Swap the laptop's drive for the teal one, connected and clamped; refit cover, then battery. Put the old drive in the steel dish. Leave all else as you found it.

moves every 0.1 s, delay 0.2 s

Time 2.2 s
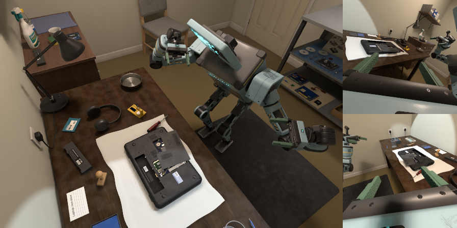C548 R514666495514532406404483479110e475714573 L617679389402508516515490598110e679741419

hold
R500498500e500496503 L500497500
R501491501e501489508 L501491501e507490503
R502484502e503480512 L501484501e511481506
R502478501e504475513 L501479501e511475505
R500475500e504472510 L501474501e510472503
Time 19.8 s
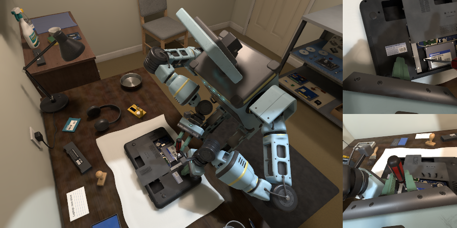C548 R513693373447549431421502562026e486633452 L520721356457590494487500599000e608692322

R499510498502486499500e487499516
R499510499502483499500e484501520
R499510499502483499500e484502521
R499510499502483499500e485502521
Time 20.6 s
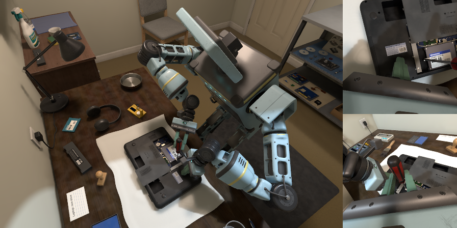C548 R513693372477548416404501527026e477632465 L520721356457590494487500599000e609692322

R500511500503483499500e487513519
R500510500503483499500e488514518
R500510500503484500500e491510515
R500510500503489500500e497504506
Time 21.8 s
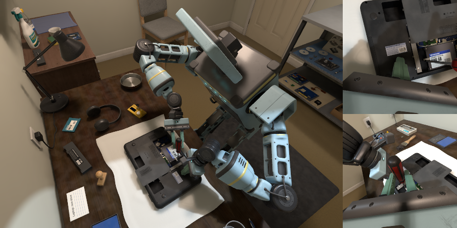C548 R514692372508550414400501492026e469639480 L520721356457590494487500599000e608692322

R498499500500517500500e505504483
R498500500500517500500e508500480
R499500501499517500500
R498500501500517500500e510498479
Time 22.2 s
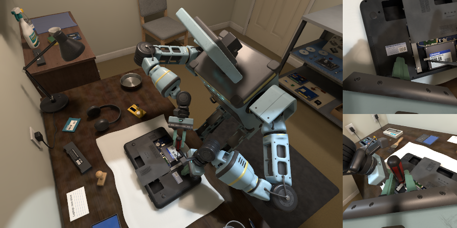C548 R514691373487551415401501516026e470639475 L520721356457590494487500599000e609692322

R498499501500517500500e515489477
R498499501500517500500
R498500501500516500500e516496477
R498500501500516500500
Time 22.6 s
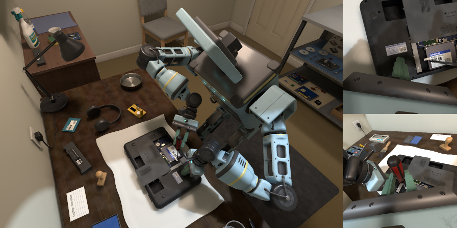C548 R513690374465550421409501541026e475638465 L520721356457590494487500599000e609692322

R498499500500514500500
R499501500501509500500
R499501499501504500500
R499501499500501500500
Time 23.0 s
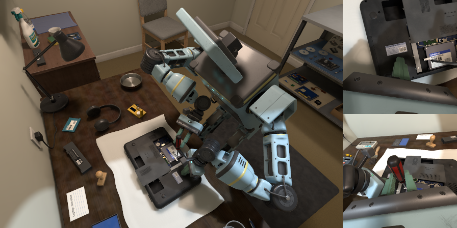C548 R513690375449550430420502560026e481637456 L520721356457590494487500599000e609692322

hold
R499501499500500500500
hold
hold
hold
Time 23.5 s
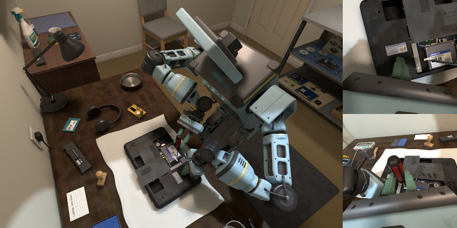C548 R513690375447550431421501562026e482637455 L520721356457590494487500599000e609692322

hold
R500500490
R500500483
R500502489
R499505498e502500498
R499506503
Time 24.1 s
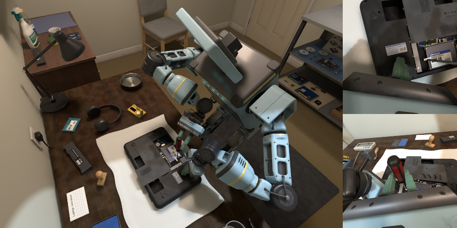C548 R513690371447550432421501562026e484638453 L520721356457590494487500599000e609692322

R499505503
R498505502
R498505502
R499505503
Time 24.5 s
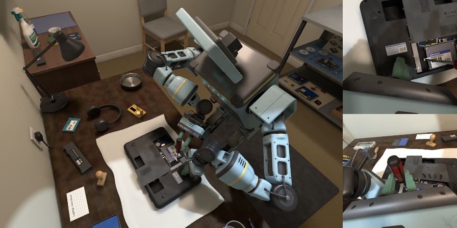C548 R513692372447550431421501561026e484638453 L520721356457590494487500599000e609692322

R499505502
R499506499
R499508497501499500500
R499508497501493500500
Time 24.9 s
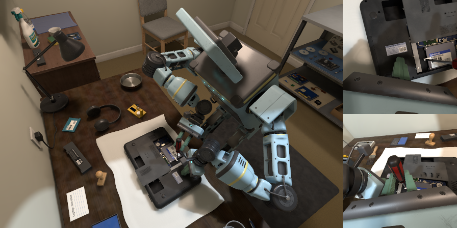C548 R513693373447550431421501561026e483639453 L520721356457590494487500599000e609692322

R499509498501486500500
R499509498501483499500e485499521
R499509498501483499500e485500522
R499509498502483499500e486501522
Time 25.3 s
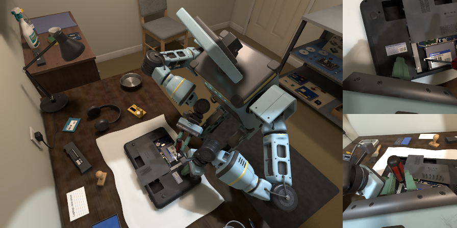C548 R513693373454549426415500553026e481639456 L520721356457590494487500599000e609692322

R499509498502482499500e486503523
R500509498502482499500e487502523
R500509499502482499500e489502522
R500509499502482500500e491503519
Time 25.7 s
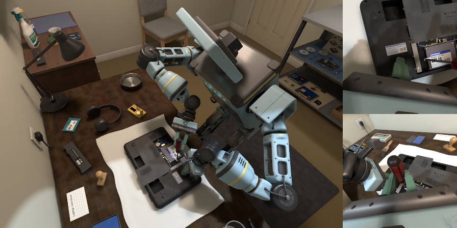C548 R513693373474549417405501531026e475638466 L520721356457590494487500599000e609692322

R500509499502482500500e492501518
R500509499502482499500e492506517
R500509499502484499500e493508514
R500509499502490500500
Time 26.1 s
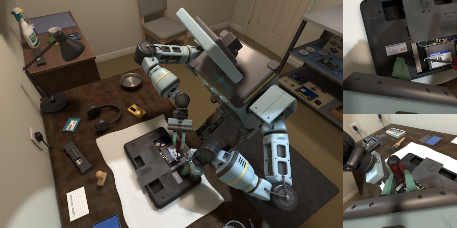C548 R513693373495549413400500505026e470638476 L520721356457590494487500599000e609692322

R500509499502496500500
hold
hold
R499510499502492499500e499502502
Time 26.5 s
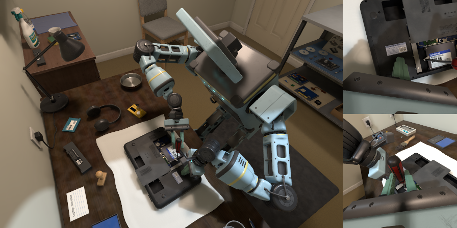C548 R514693373508549413400499490026e468639480 L520721356457590494487500599000e608693322

R499510499502485499500e499499505
R499510500502483499500e501494503
R499510499503483500500e506483497
R499510499503483500500
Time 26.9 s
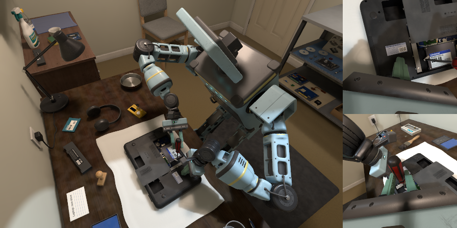C548 R513693373518549415402500479026e468639482 L520721356457590494487500599000e609692322

R499510499502483500500
R499510499502483501500
R498510499502484501500e516483479
R498510499502484501500e512492480
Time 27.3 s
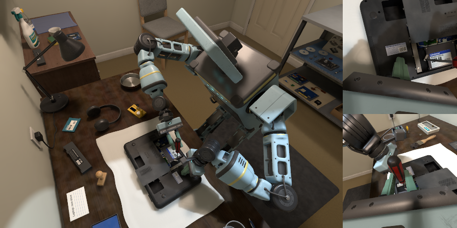C548 R513693373540548422411501455026e472630480 L520721356457590494487500599000e609692322

R499510499502483502500e510498479
R499510499502484502500e510500479
R499510499502485502500
R498510500501490502500
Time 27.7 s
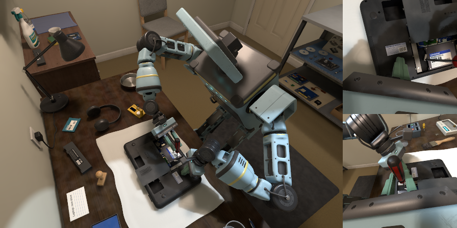C548 R513693373558548435425501434026e477624472 L520721356457590494487500599000e609692322

hold
hold
hold
R499498500
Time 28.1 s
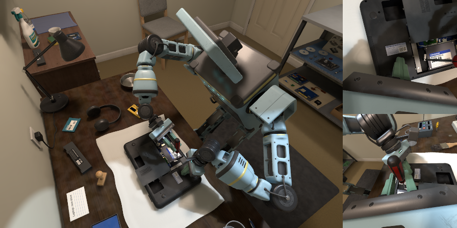C548 R513693373567548443435501424026e479625468 L520721356457590494487500599000e608693322

R498487501502502503500
R498485501502509502500
R499489501501515500500
R499493502500518500500
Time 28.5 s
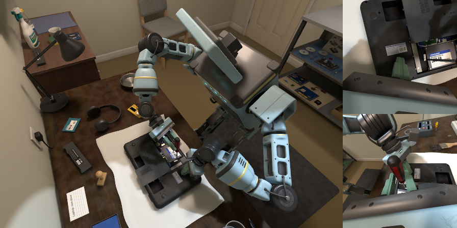C548 R513690373565550443434500425026e480622469 L520721356457590494487500599000e608692322

R498495503500519500500
R498495503500519500500
R498495503500518500500
R498495503500518500500
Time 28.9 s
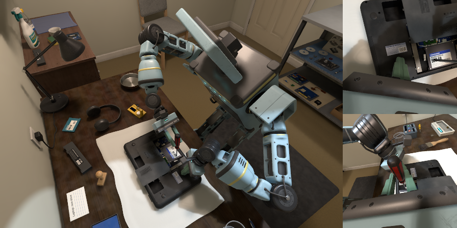C548 R513686375548551429417500444026e479617478 L520721356456590494487500599000e608692322

R498496503500518500500
R497496503500519500500e483529512
R497496503500519500500e488523506
R497495504500519500500e493517500
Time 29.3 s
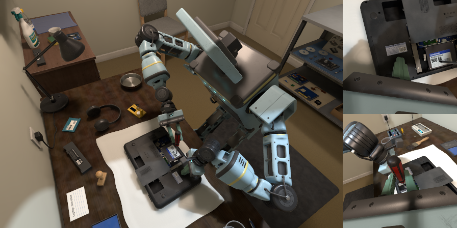C548 R513684377527550418405500469026e472625487 L520721356456590494487500599000e608692322

R497496504500519500500e496512495
R496497505499519500500e500505491
R496497505500518500500e504499487
R496498506503516499500
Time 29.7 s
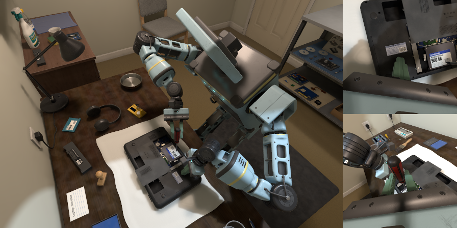C548 R512682379503551414400501498026e468633487 L520721356456590494487500599000e608692322

R493498506507513498500
R490500507511509496500
R487502508515506493500e505487505
R486504510516505492500e500496507
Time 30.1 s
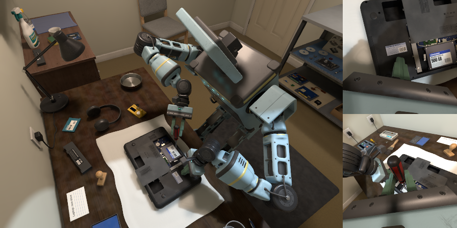C548 R510680382483554418402502522026e471630483 L520721356456590494487500599000e609692322

R485506512516504491500
R486509513516504491500
R486510514517504492500
R486511515517505492500
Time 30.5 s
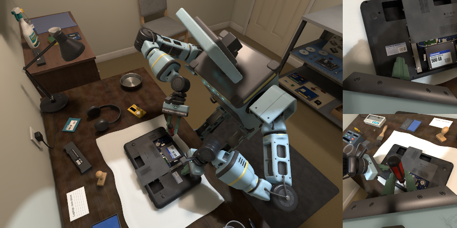C548 R505682387484573434405507530026e471626486 L520721356456590494487500599000e609692322

R486512516516505491500
R486514517516504491500
R486514517517504492500
R487515518517504492500
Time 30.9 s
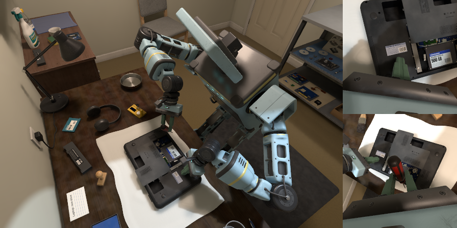C548 R499686394491589455408510539026e471627487 L520721356456590494487500599000e609692322

R487516519516504492500
R486517520516505492500
R487517521517505492500
R488518522516504492500
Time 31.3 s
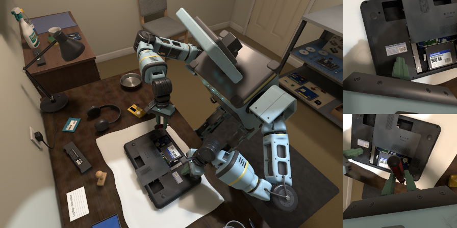C548 R494692402500598479412511547026e469631487 L520721356456590494487500599000e609692322

R489519523516504492500
R489519524517504492500
R489519525517504492500
R489519526516504492500e497511500
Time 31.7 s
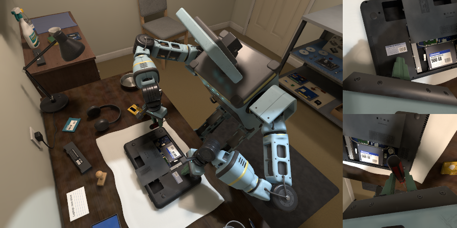C548 R488700412512599503417509555026e468636486 L520721356456590494487500599000e609692322

R490521527516505492500e497512500
R492523525516504492500
R493526522515503492500
R495534516509502495500
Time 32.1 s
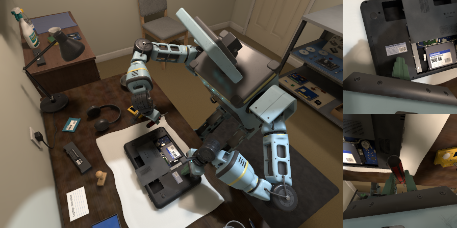C548 R484709424525593526422504562026e466641485 L520721356456590494487500599000e609692322

R497540510503501499500
R499533505
R500521500500500500516
R499510498
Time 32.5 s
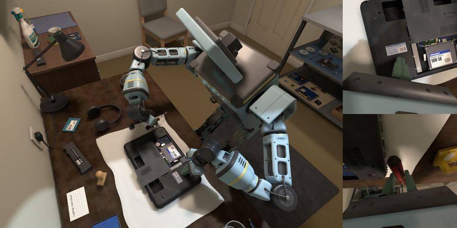C548 R482723432533587538424500565026e465651484 L520721356456590494487500599000e609692322

R499503499
hold
hold
hold
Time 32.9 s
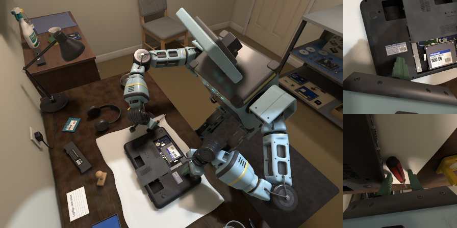C548 R482728432533587538424500565041e465654484 L520721356457590494487500599000e609692322

R501483495499501502500
R503466490497502505500e502474503
R507464483493503508500e504469504
R510472477490504511497
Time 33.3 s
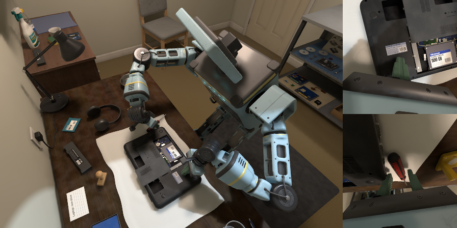C548 R482723431531588536425500566042e465653484 L520721356457590494487500599000e609692322

R511482476490505512500
R510489475489506513491
R509495476489506513500
R508498478489505513495
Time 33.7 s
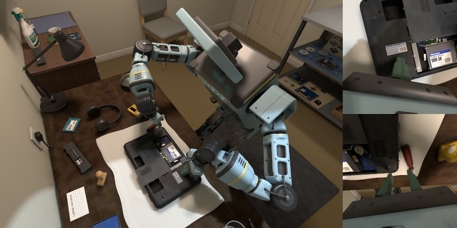C548 R487712422518596521430497571033e467641484 L520721356457590494487500599000e609692322

R508500477489505512500
R509501477489506512494
R509502477490506513500
R509501476490505513495e513484481
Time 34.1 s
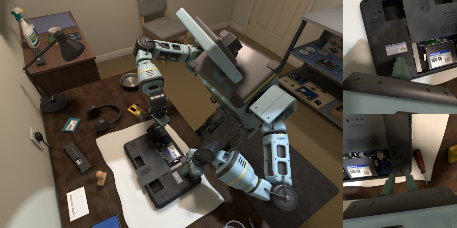C548 R491711412500600504437497577022e469635481 L520721356457590494487500599000e609692322

R509500476489505513500e515485479
R508501478489505512497e514488481
R507507483491504509500e511495482
R505511488494502506500e507501485
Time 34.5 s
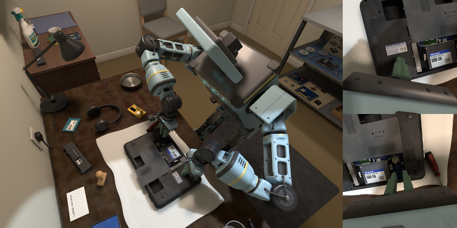C548 R496711402479597488444498583014e475629473 L520721356457590494487500599000e609692322

R502509493497501503500e504503490
R500505496e502502495
hold
hold
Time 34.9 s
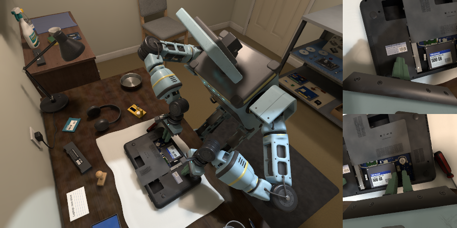C548 R498714398471594482447500585014e478628467 L520721356457590494487500599000e608692322

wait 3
R498511499
R498520498
R499520498
R499513499
